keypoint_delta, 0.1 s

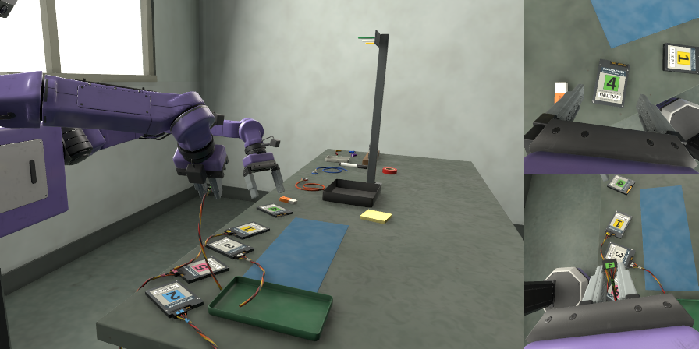R -105 243 832, 12 81 57, 98 0 -20, 23. L 28 353 1218, 30 87 -40, -80 0 -60, 94. Camera 409, 1 24 97, 100 -3 0

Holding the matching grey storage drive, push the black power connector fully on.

R500500500522500495478500504 L502513498507501506494500496
